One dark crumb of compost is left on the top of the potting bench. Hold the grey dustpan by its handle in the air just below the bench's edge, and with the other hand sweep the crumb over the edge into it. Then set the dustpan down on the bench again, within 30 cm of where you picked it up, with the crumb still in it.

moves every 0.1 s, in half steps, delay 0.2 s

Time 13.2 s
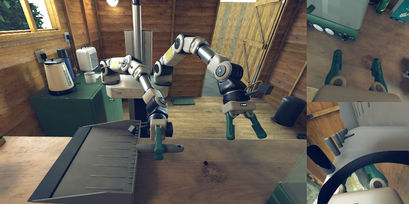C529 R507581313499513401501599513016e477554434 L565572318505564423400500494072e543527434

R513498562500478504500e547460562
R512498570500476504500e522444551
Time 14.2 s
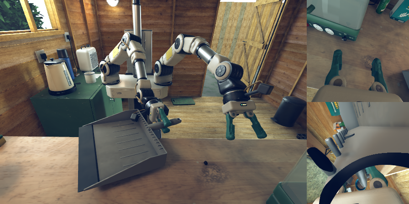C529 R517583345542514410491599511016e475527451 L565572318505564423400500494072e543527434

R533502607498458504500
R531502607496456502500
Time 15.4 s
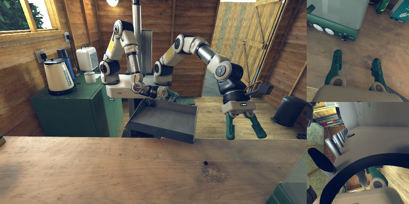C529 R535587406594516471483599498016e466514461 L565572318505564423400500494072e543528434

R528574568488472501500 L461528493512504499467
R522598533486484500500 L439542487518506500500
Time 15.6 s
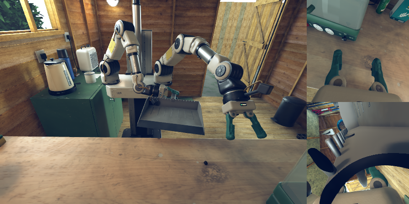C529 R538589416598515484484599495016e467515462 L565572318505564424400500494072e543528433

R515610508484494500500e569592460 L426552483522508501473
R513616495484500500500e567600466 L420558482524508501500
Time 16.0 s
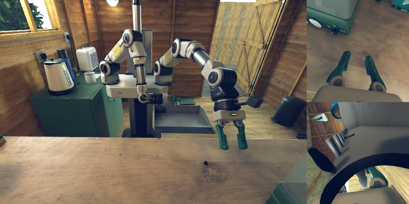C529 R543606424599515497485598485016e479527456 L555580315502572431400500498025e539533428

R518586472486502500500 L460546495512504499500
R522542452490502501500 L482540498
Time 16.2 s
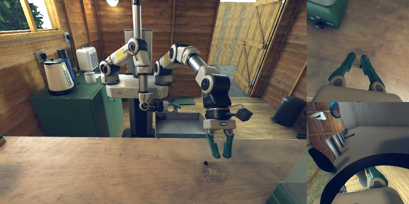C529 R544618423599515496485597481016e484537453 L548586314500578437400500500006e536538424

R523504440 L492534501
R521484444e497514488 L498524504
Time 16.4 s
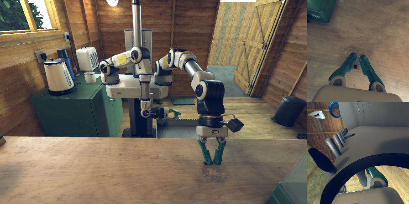C529 R546626422599514496485596478016e487546450 L544590313499580440400500501006e534542422

R513482457e499508494 L498518504
R507486477
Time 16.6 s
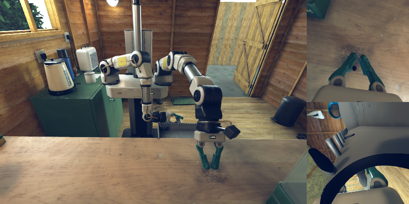C529 R549629416599515496484596476016e487549448 L543594312499581441400500502006e533544421

hold
hold
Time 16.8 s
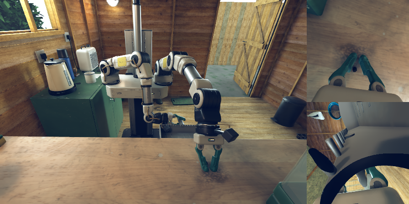C529 R550628411599515495484596476016e487550447 L543597312499581441400500502006e533544421

hold
R498496502496500498500
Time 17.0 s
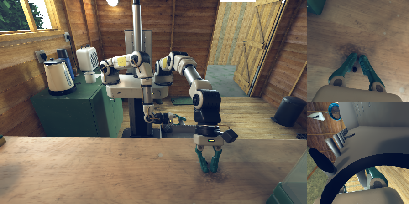C529 R551627410599515495484596475016e487549447 L543597312499581441400500502006e534545421

hold
L499498506
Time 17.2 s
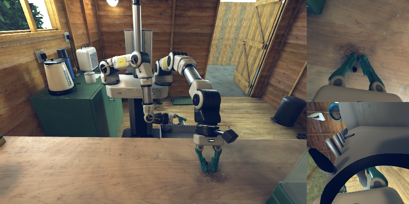C529 R551627410599515495484596475016e487549447 L543597312499581441400500502006e534545421

L498500516
R500498502496500500500 L499500528
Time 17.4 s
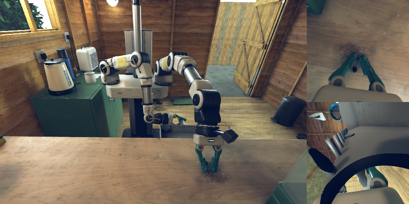C529 R551627410599514494485596475016e487550447 L543597312499581441400500502006e534545421

L497500538
L499500542
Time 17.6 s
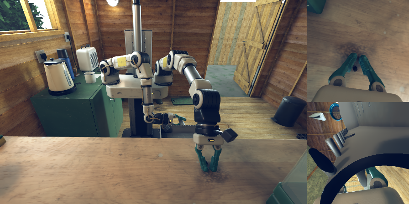C529 R551627410599514495485596475016e487550447 L543597313499581441400500502006e534543421

L500502546504500500500
R498496500 L500502550
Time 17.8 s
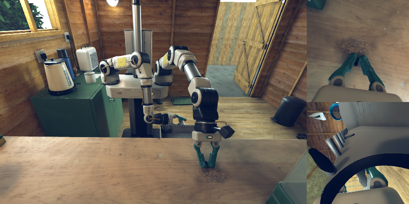C529 R551627410599514494485596474016e487550447 L543597317499580441400500502006e534538424

L500502552506500501500
L500502552
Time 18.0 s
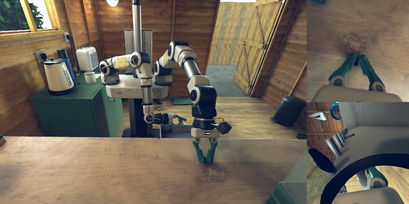C529 R551627410599514494485596474016e487550447 L543597321499581441400500502006e534534426

L500502552506500499500
L500502552
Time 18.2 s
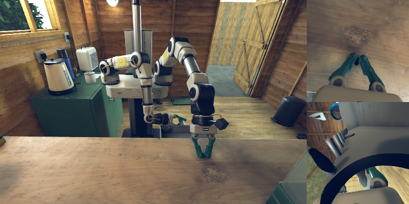C529 R551627410599514494485596474016e487550447 L543597326499582442400500502006e534530429

L500502552
L500502552504500500500
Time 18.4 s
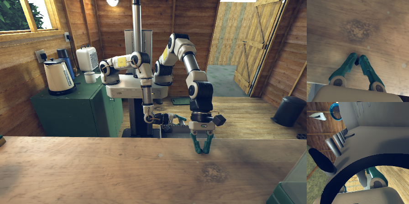C529 R551627410599514494485596474016e487550447 L543597329499582443400500502006e535526432

L499502554506500501500
L500502552506502499500
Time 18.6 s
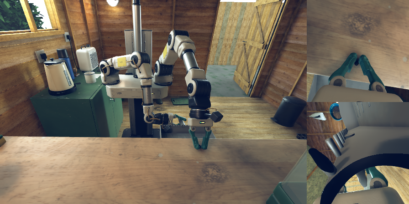C529 R551627410599514494485596474016e487550447 L543597333499582443400500502006e535523435

L500502552506502499500
L500502552506500499500
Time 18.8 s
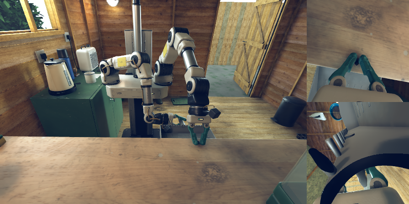C529 R551627410599514494485596474016e487550447 L544597339499583444400500502006e535520438

L500502552506500501500
L500502552
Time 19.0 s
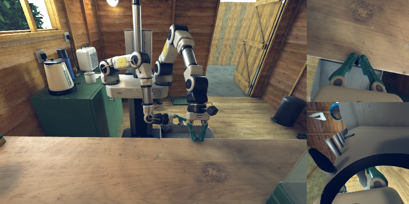C529 R551627410599514494485596474016e487550447 L544597344499584446400500502006e535518441

L501498544504500500500
L500496536
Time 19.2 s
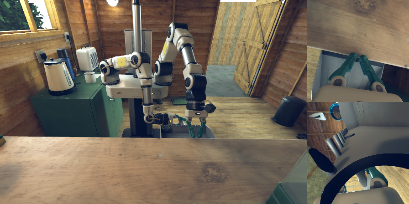C529 R551627410599514494485596474016e487550447 L544598349499585447400500502006e535515444

L498498520
R498498502
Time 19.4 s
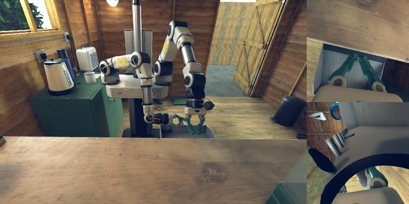C529 R551627410599514494485596474016e487550447 L544598353499585448400500502006e535514446

hold
hold
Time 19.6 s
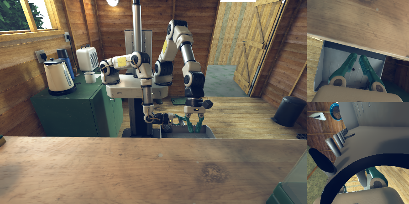C529 R551627410599514494485596474016e487550447 L544598354499585448400500502006e534513448

R489496523 L510478499500500500506
R480496546496498502500 L525458497500500500518
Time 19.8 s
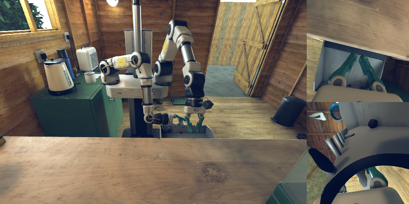C529 R551627410599514494485596474016e487550447 L544598354499586448400500502006e534513448

R472486567 L543434493
R468470569500496502500 L554420490500500500527
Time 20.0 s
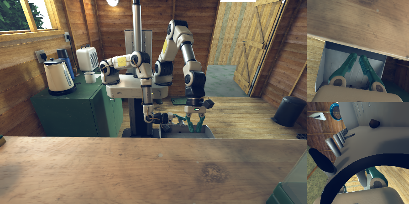C529 R550627411599514494485596474016e487550447 L544597354499586449400500502006e535512448

R472434551504498500500e484432530 L564410488
R478400530510498499500e468412534 L566406486500500500510
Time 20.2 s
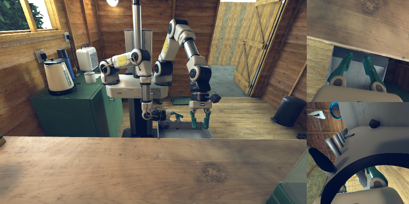C529 R547626418599514494485595473016e487546449 L550589353499586448400500502029e536512450

R482380514510498497500e451402536 L562410487
R483374510512498497500e439402537 L558416487500500498504
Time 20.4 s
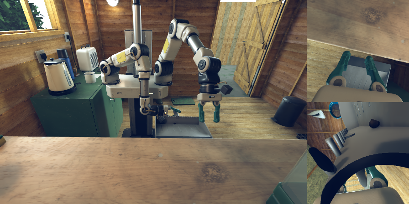C529 R545622422599515495484596475016e486540452 L554583352499586449400500502036e537511451

R482374502510500497500e431410540 L543434491
R479378489512506499500e425420539 L531452494
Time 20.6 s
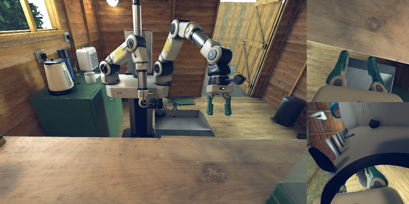C529 R543611424599515496484597480016e481531455 L561574351498586449400500502046e539512451

R473404458508518499500e436442529 L514476498498500500500
R467432425506530499500e456466513
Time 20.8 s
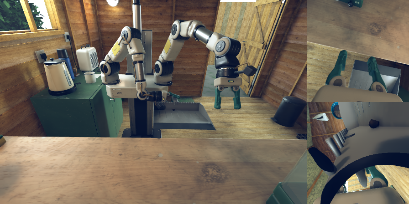C529 R541596424599515496485598486016e475521459 L566566349499586449400500502050e540513450

R464462401502538496500e480488498
R465480393500542498500e493502489
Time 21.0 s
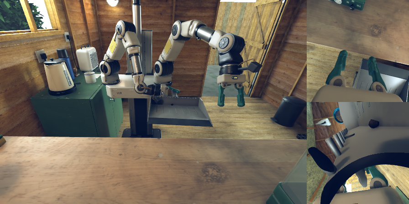C529 R538588420598515490484598491016e468515463 L568564349499586449400500502050e541513449

R467492393500542498500e502508486
R465492393500542498500e504510484
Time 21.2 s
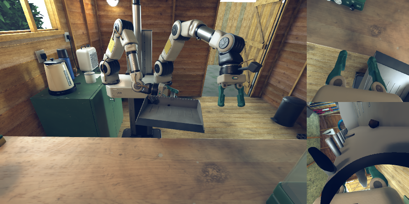C529 R535585409596515477484599495016e465513463 L568564349499586448400500502050e541513449

R463492393500544498500e508512483
R463490393500544500500e510512485
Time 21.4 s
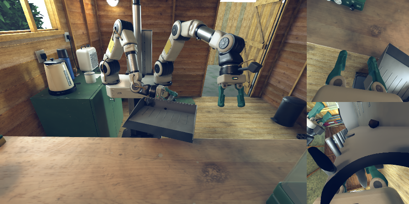C529 R532585399592514464484599499016e465514462 L568564349499586448400500502050e541513449

R465492393500544500500
R465492393500542500500
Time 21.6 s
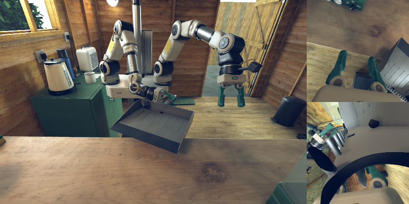C529 R529584388586514452485599502016e466515460 L568564349499586448400500502050e541513449

R462494395500542498500
R460492394500542498500
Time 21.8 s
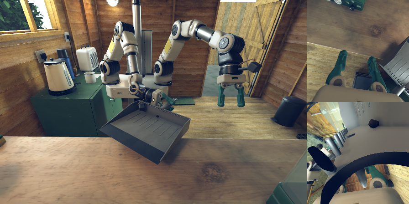C529 R526584378579514440486599505016e467516458 L568564349499586448400500502050e541513449

R460492396500542498500e525530479
R460492394500544500500e529536479
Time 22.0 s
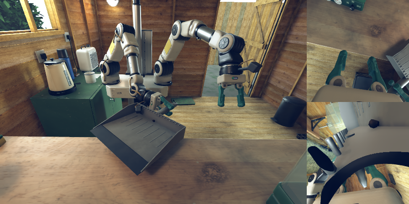C529 R522583367570514430488599508016e468518456 L568564349499586448400500502050e541513449

R464492397498544500500e531542478
R462492397498544500500e531548474
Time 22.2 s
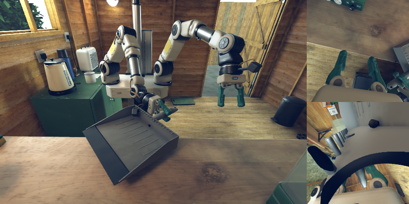C529 R518583357559514421490599510016e470521454 L568564349499586448400500502050e541513449

R460490396498542498500e534556472
R460492398500542498500e536568470
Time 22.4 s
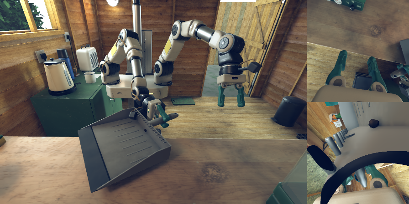C529 R515582346547514413492599512016e472524452 L568564349499586448400500502050e541513449

R458492398500544498500e540584471
R459492402498542500500e544604471
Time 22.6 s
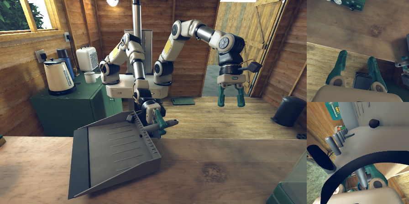C529 R511582336535514407496599513016e475529449 L568564349499586448400500502050e541513450

R472494428498530500500e541602481
R481496453498520502500e533594492
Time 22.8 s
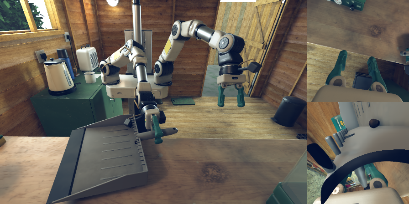C529 R507581326520514403499599515016e479537446 L568564349499586448400500502050e541513450

R493498471498512502500e523584493
R497500475498508502500e495546477
